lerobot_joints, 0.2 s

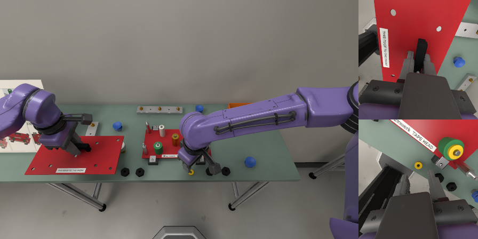R joints 108 28 65 121 -61 -80 67, 364 -44 87, 0 1 -100, 71 -70 -1, 41. L joints 139 85 43 127 59 108 -84, 391 339 152, 0 0 -100, 100 1 0, 20. Torso joints 788. Base. Head 0 52. Camera 125 0 637, 62 0 -78, 0 -100 0
{"right_j1.pos": 108.3, "right_j2.pos": 27.7, "right_j3.pos": 65.4, "right_j4.pos": 121.4, "right_j5.pos": -60.8, "right_j6.pos": -80.3, "right_j7.pos": 66.5, "right_grip.pos": 43, "left_j1.pos": 139.1, "left_j2.pos": 84.8, "left_j3.pos": 42.9, "left_j4.pos": 126.9, "left_j5.pos": 59.4, "left_j6.pos": 108.2, "left_j7.pos": -84.0, "left_grip.pos": 21, "t1.pos": 787.6, "forward.pos": 0.0, "left.pos": 0.0, "turn_left.pos": 0.0, "pan.pos": 0.0, "tilt.pos": 51.6}

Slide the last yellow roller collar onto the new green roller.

{"right_j1.pos": 102.5, "right_j2.pos": 26.2, "right_j3.pos": 61.8, "right_j4.pos": 119.9, "right_j5.pos": -69.8, "right_j6.pos": -76.1, "right_j7.pos": 67.2, "right_grip.pos": 43, "left_j1.pos": 139.3, "left_j2.pos": 84.8, "left_j3.pos": 43.0, "left_j4.pos": 127.2, "left_j5.pos": 59.3, "left_j6.pos": 108.7, "left_j7.pos": -84.0, "left_grip.pos": 0, "t1.pos": 788.2, "forward.pos": 0.0, "left.pos": 0.0, "turn_left.pos": 0.0, "pan.pos": -0.2, "tilt.pos": 51.6}
